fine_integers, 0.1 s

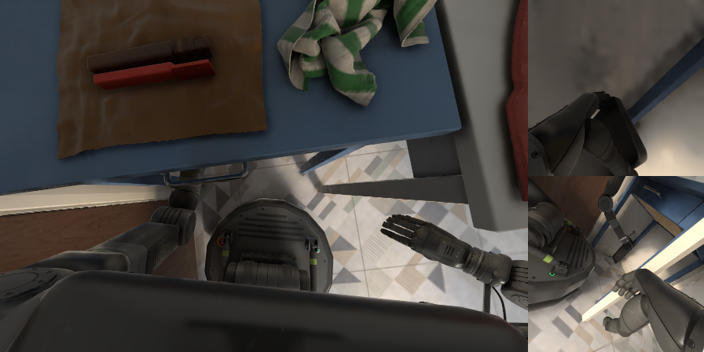R 200 -355 437, 8 19 -98, 38 90 21, 50, tips 15 14 124, 21 79 125, 4 79 125, -13 79 122, -27 82 110. L 626 402 334, 95 19 -26, 20 -98 -1, 96, tips 16 26 116, 22 -117 117, 5 -116 120, -12 -115 118, -29 -110 98. Base. Head 5 55. Camera 303 5 969, 7 5 -100, 7 -100 -5
20010,-35461,43742,6163,30220,3198,5007,1466,1407,12426,2107,7904,12518,412,7924,12536,-1253,7941,12177,-2740,8162,10967,62556,40243,33382,-23791,-2236,-18281,9600,1564,2603,11631,2172,-11681,11699,470,-11551,12031,-1181,-11500,11756,-2854,-11035,9812,0,0,0,874,9576

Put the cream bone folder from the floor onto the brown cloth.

20005,-35461,43752,6160,30216,3199,5006,1468,1385,12426,2104,7911,12516,418,7894,12530,-1251,7959,12180,-2734,8180,10964,64341,41435,33423,-23386,-2875,-18107,9600,1114,817,12229,2199,-9482,12395,500,-10175,12238,-1153,-10285,12135,-2852,-11054,9842,11,8,-1,873,9573
